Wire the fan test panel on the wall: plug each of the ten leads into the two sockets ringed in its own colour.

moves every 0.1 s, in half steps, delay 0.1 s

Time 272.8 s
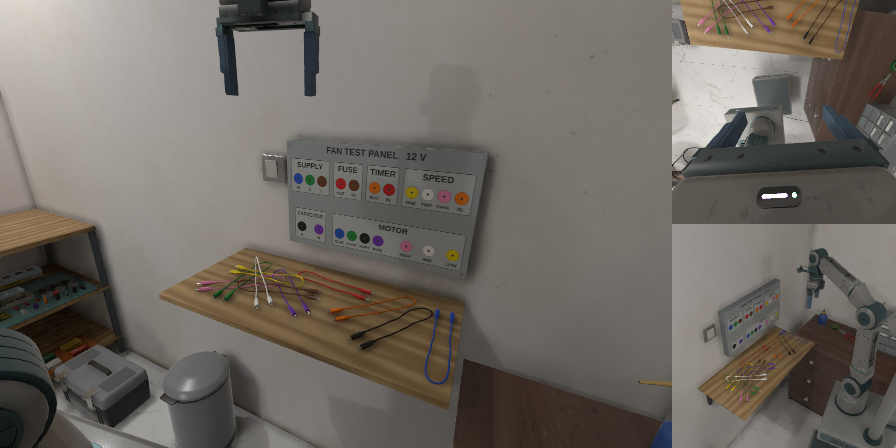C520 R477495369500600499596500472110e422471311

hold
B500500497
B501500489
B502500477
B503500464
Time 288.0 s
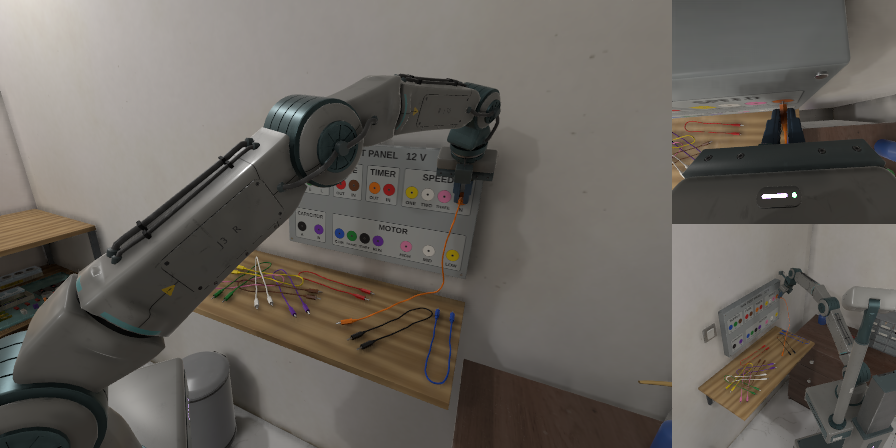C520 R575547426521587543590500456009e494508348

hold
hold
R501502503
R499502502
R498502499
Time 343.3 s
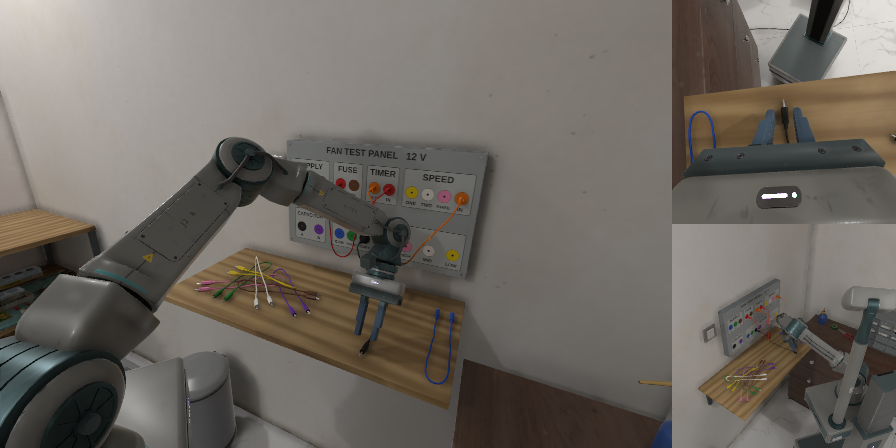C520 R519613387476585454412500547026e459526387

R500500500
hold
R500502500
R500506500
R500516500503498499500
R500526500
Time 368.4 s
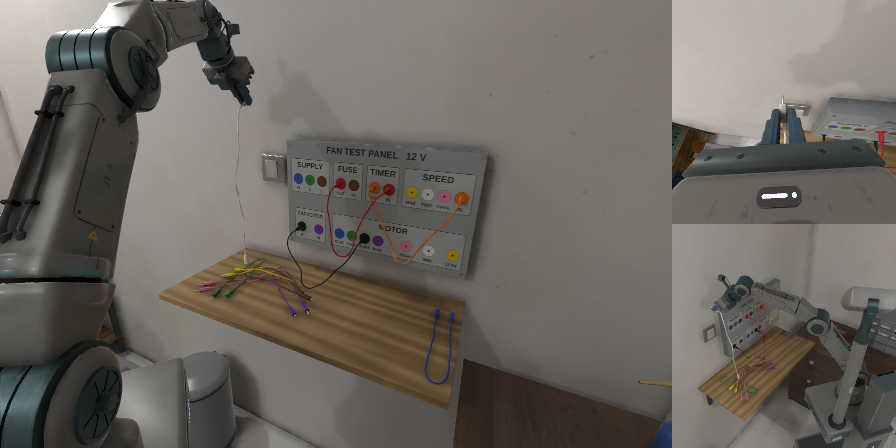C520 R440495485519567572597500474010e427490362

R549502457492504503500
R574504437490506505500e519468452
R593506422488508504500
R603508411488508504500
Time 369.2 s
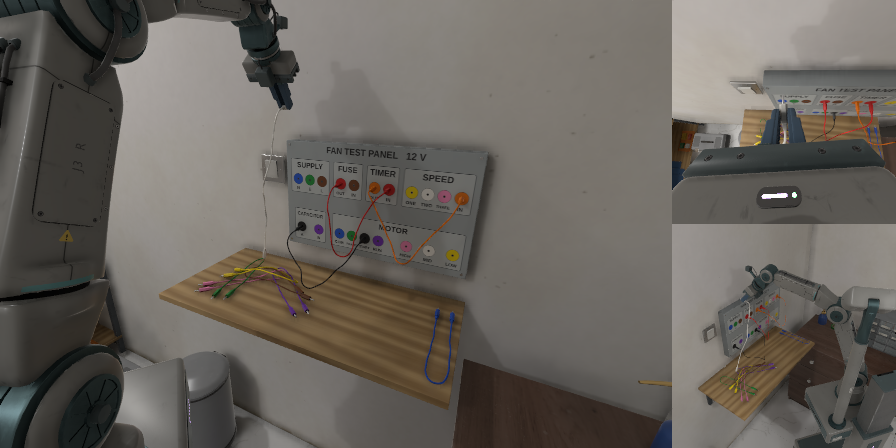C520 R474498456521577561594501466010e436478341

R611508408488508504500
R608508409488508504500
R600508414488508504500
R585508430489508502500
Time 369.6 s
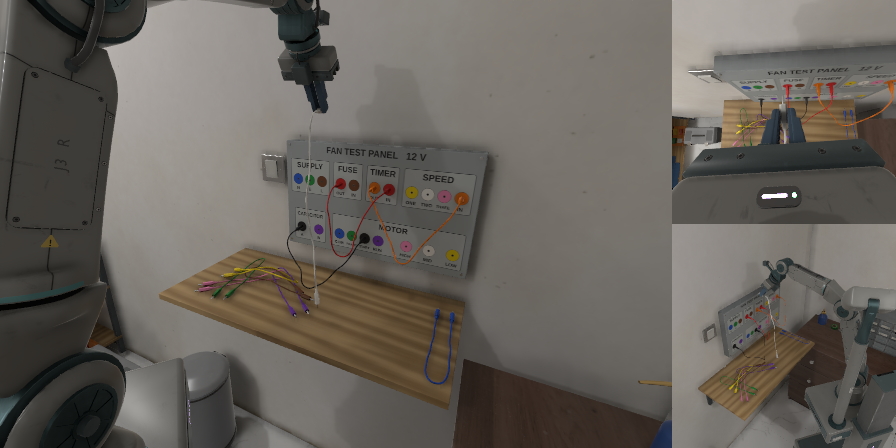C520 R496500436522582553592501460010e441475332

R566510446490506503500
R541514467493504502500
R520516482
R507518494
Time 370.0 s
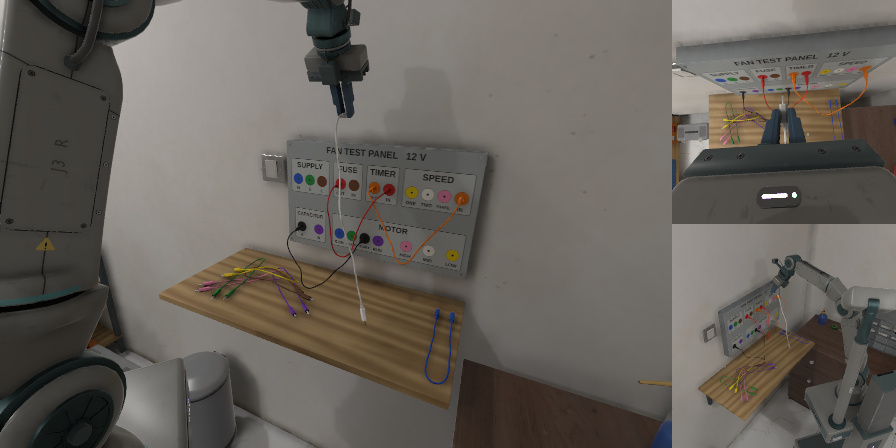C520 R508502426522585547590500457010e444475331

R501516498
R500518500
R500518500
R500518500
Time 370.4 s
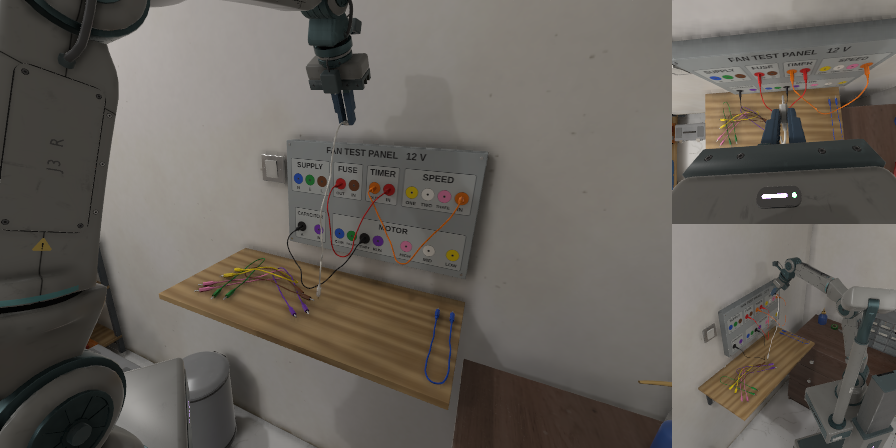C520 R508506426522585547590500457010e444475330

R500518500
R500518500
R500516500
R500516500
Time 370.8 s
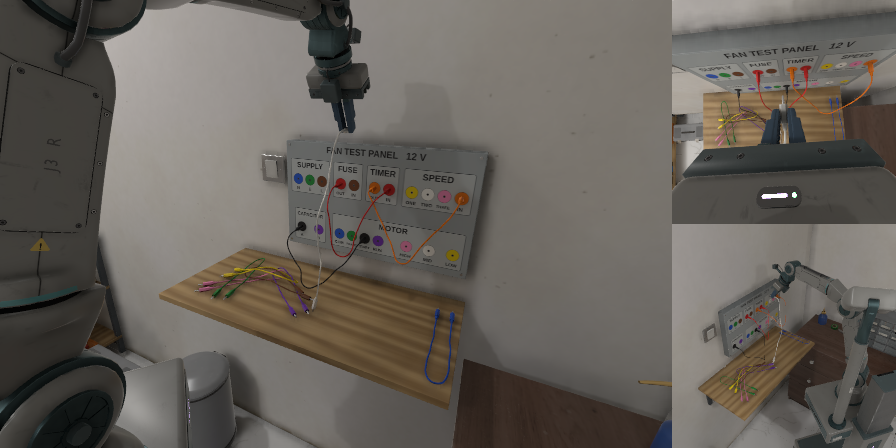C520 R508510426522585547590500457010e444475329

R500520500
R500524500
R501528498
R505538491
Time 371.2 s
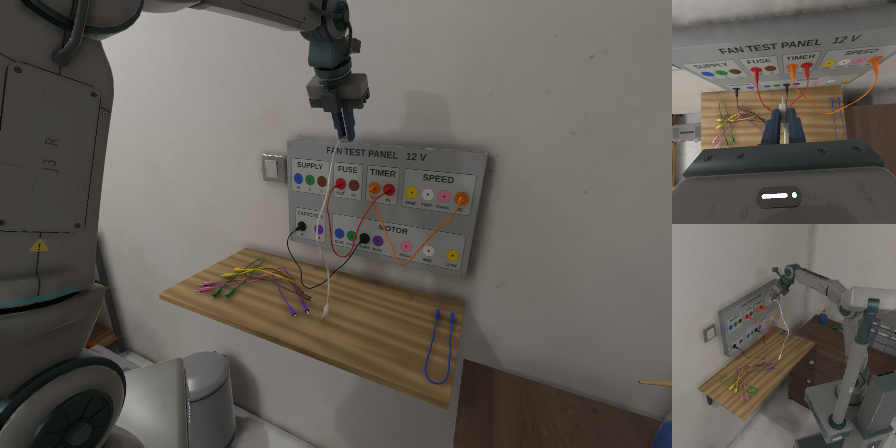C520 R508515426522585547590500457010e444475328

R514552480
R528568466
R540584451
R548596442
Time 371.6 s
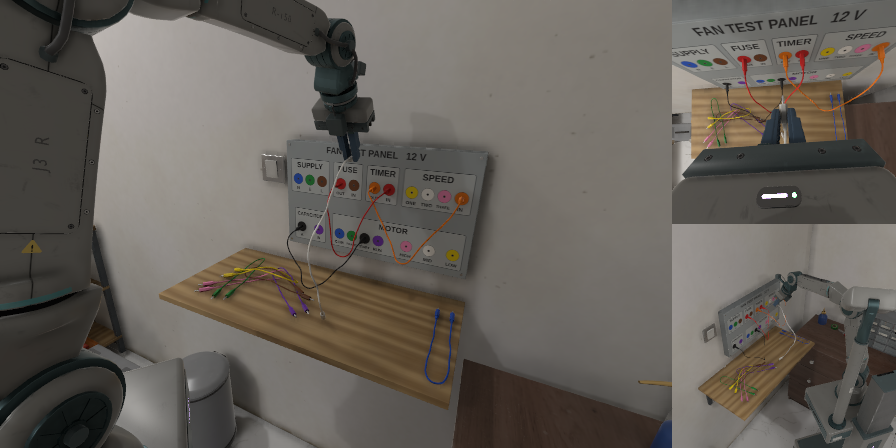C520 R512527421522585547590500457010e443474326

R551604436500502500500
R551606434
R554608433e517504511
R554608433498500499500
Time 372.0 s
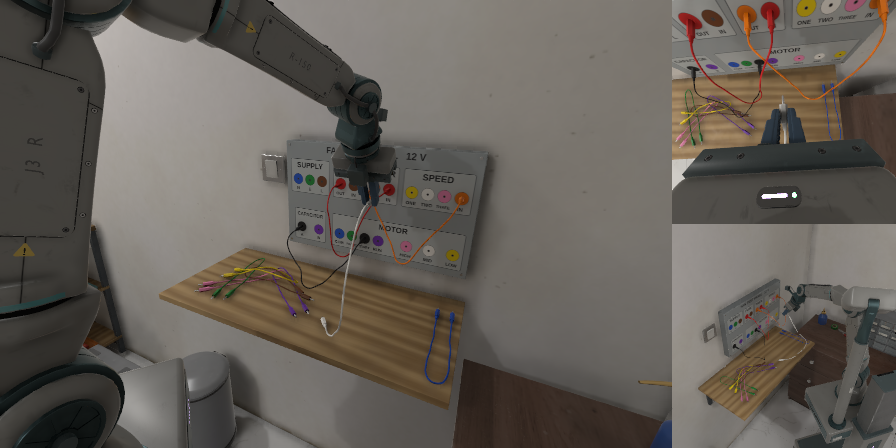C520 R522548408522585547590501457010e446474324

R553608435
R553608435
R553606437
R553594456
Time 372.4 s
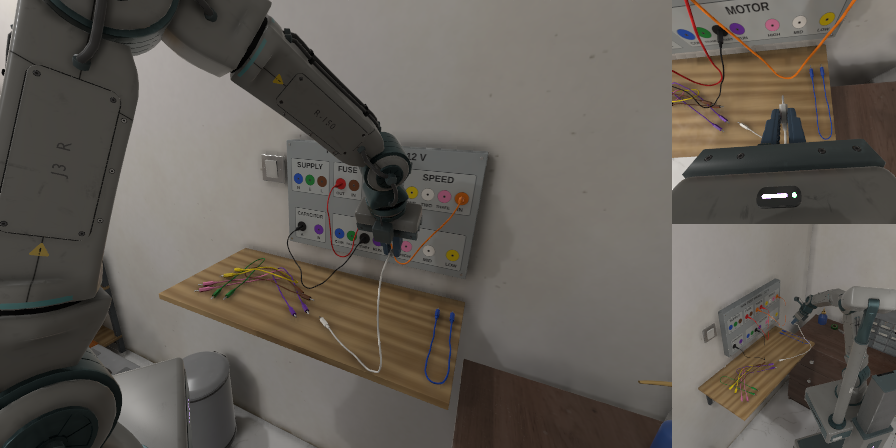C520 R533571394522586547590500457010e453476328

R553578484
R556554533
R556530576
R556512603
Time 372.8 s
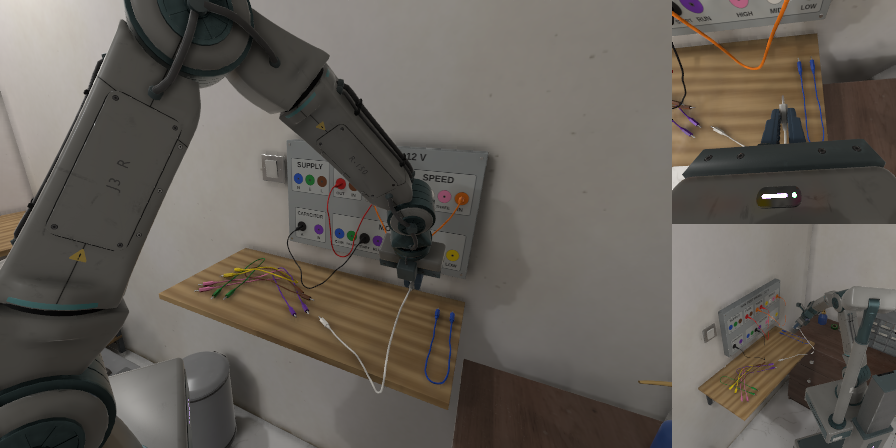C520 R544585395522586547590501457010e466482334

R553502613
R549498611
R546498602e524558571
R533498575
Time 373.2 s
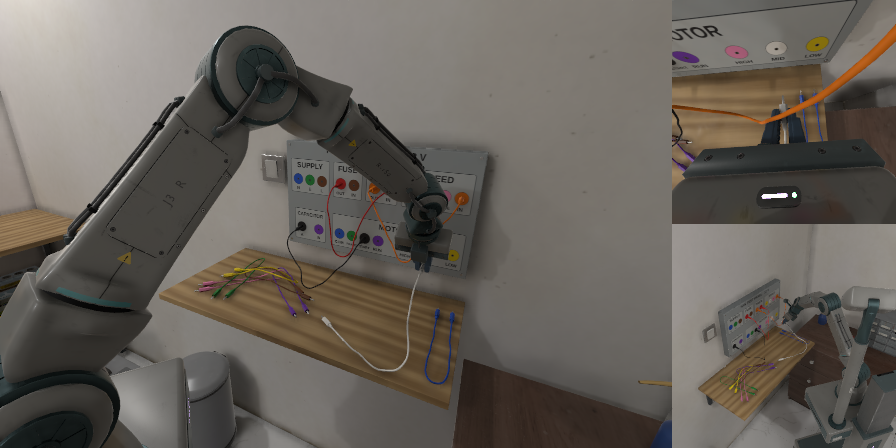C520 R555586417522586546590500457010e475493349

R519498546
R509496516
hold
R500498500
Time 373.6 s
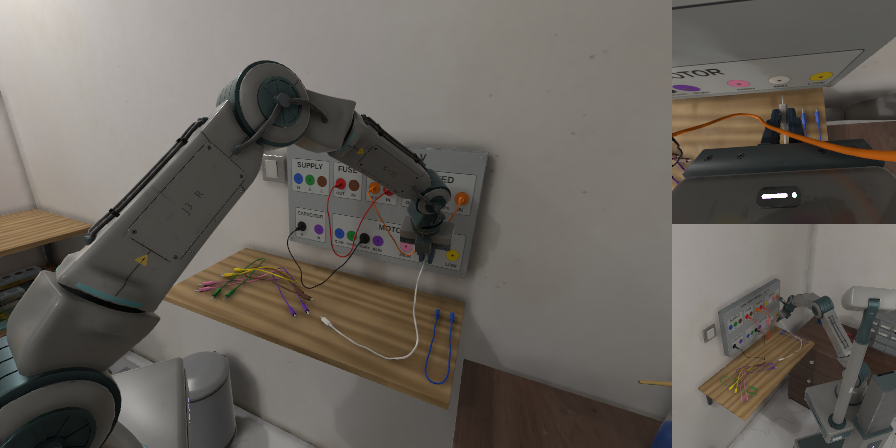C520 R559586425522586546590500457010e477500357

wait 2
R499498502
R500496506
R500496511
R502496516
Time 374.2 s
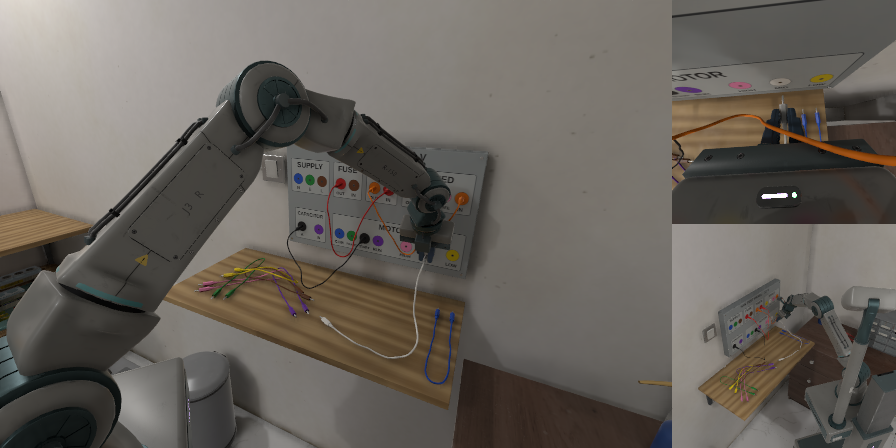C520 R559585426522586546590500457010e477500357

R506496517
R508498518
R508500518
R508500518
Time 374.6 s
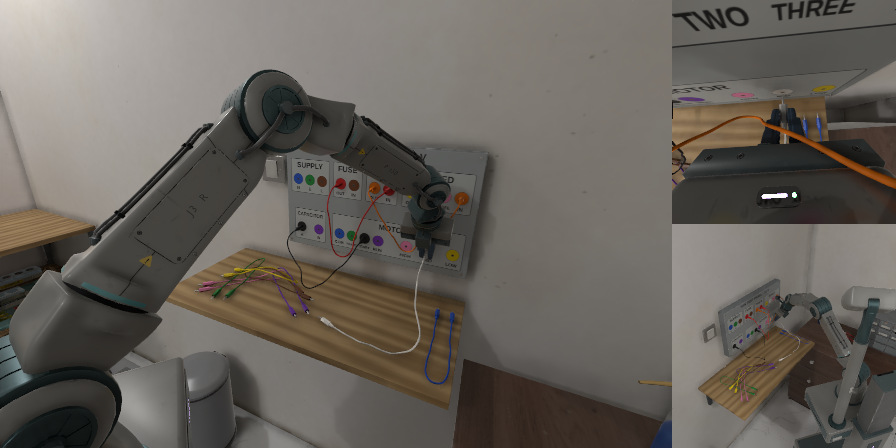C520 R560585430522586546590500457010e478503359

R508500518
R509500521
R510500523
R510500525
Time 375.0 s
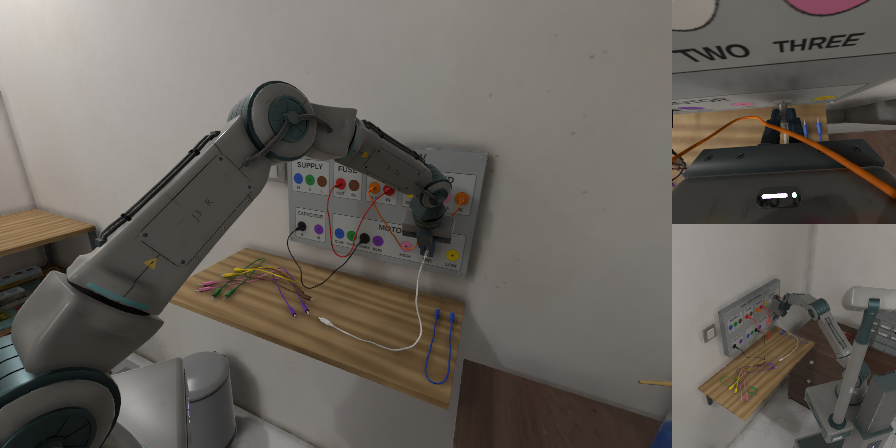C520 R562585433522586546590500457010e479506361

R511500526
R510500523
hold
R509500521
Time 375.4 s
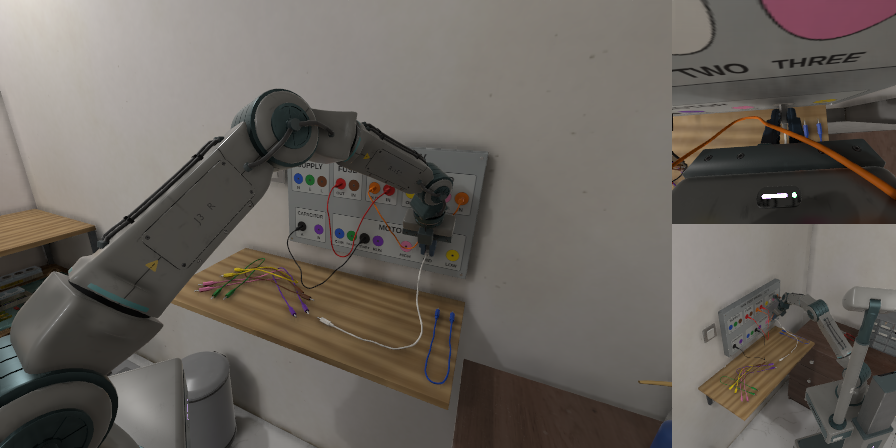C520 R562585434521587544590500457010e480508363

R506500513
R502500505
R499500502
R498500499
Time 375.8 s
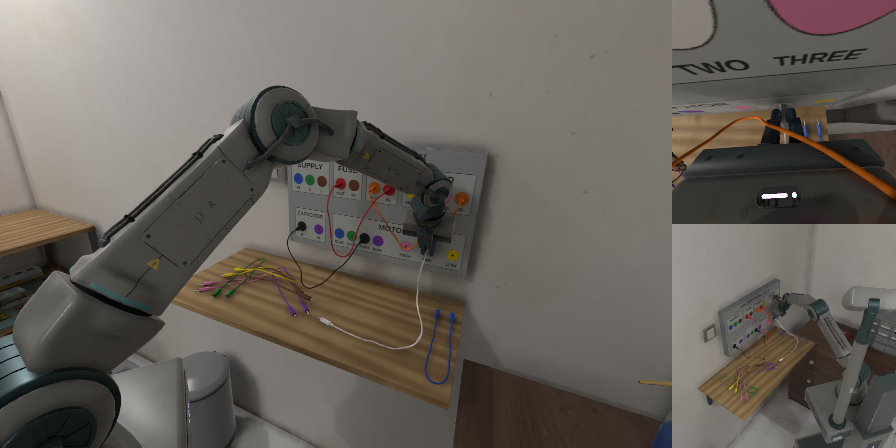C520 R562585434522586545590500457010e480507362

R496500499
hold
R499500497
hold
R499500497499500502516
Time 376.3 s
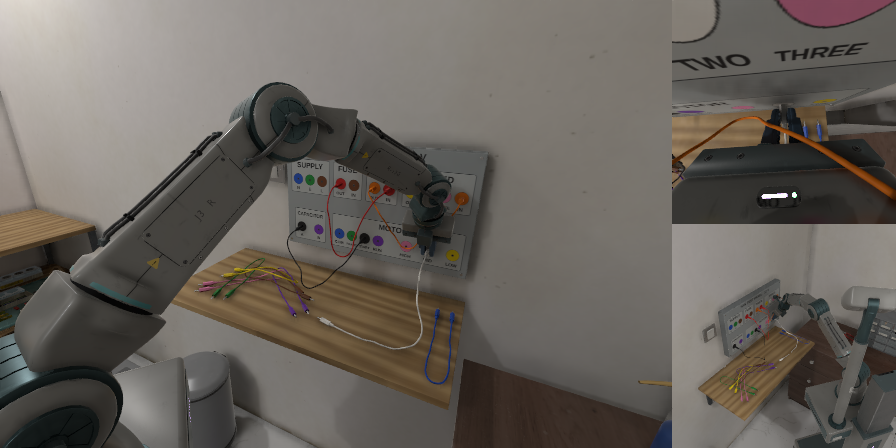C520 R562585434523586546590500456010e479506361

hold
hold
hold
R499498497
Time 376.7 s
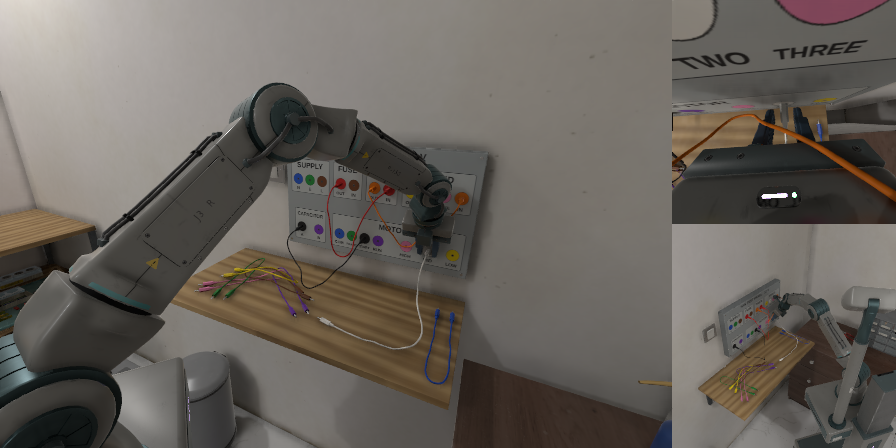C520 R562585433522586546590500456026e480506361

R495494490
R489488479
R477482448
R463478419
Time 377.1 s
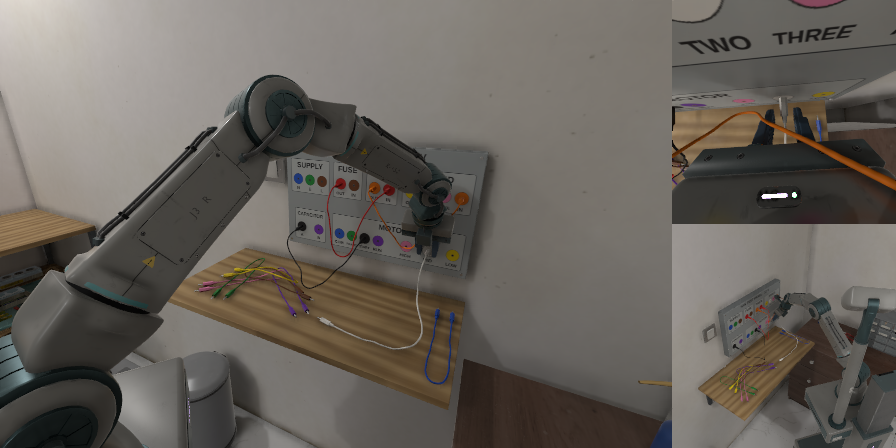C520 R561583430522586546590500457026e479504360

R451480393
R446488385e454430426
R444496384
R445500386
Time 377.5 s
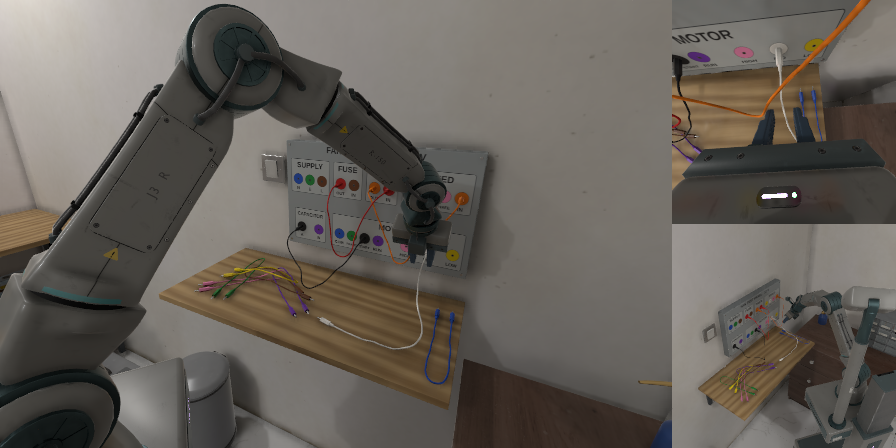C520 R550580408522586546590500456026e471490346

R451500399
R458502421
R451506466496500500500
R434510504492500503500
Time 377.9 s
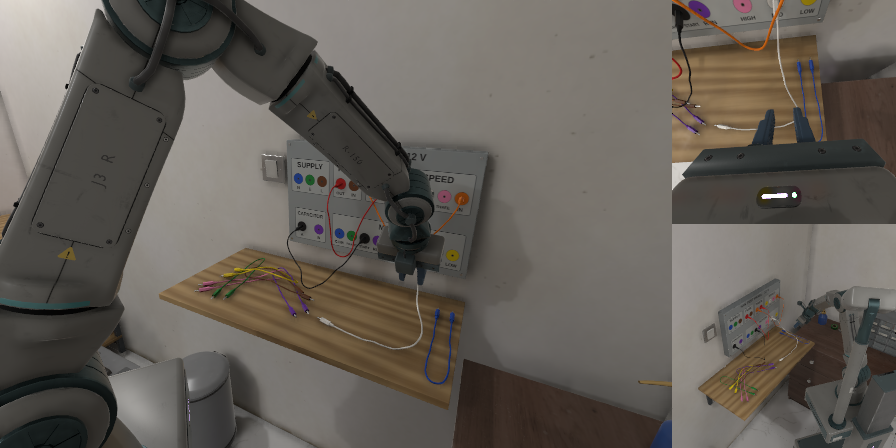C520 R540580390522586546590500456026e463480332

R414514533492500505500
R400518543492500505500
R392518546490500505500
R389518547490500505500
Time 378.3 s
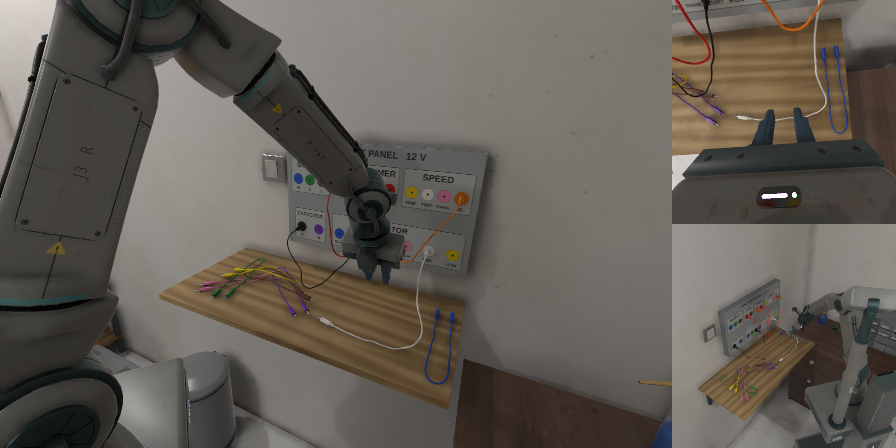C520 R522584396520589541590500456026e455478332

R391516548492500505500
R402516543492500503500
R427512532492500503500
R456508519
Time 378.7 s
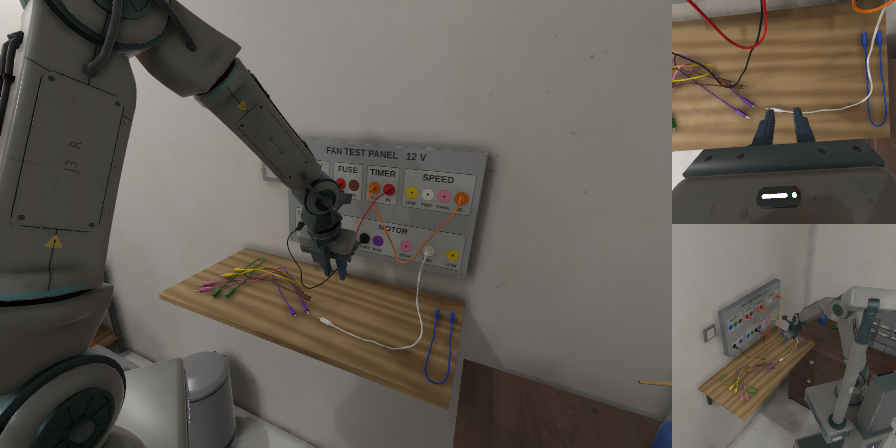C520 R501587406517592535590500457026e446477335

R482504508
R496500500499500502500
hold
hold
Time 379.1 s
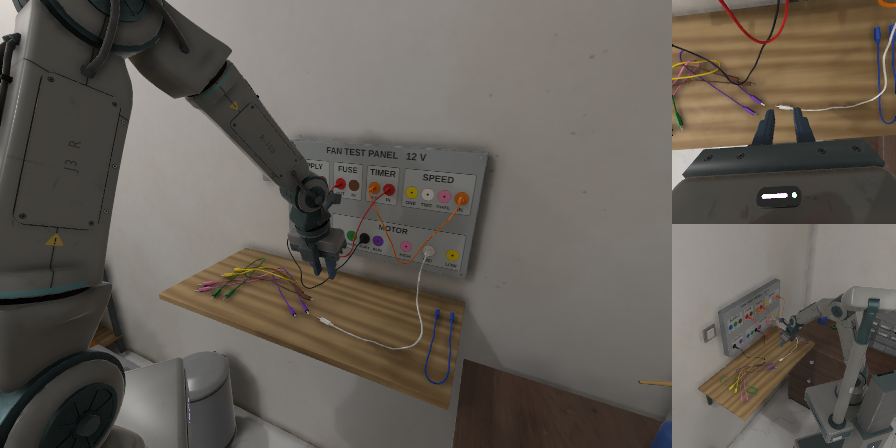C520 R497588408516593534590500456026e443477337

R500500500
hold
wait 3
R498502499500498500500
R499506497498490499500
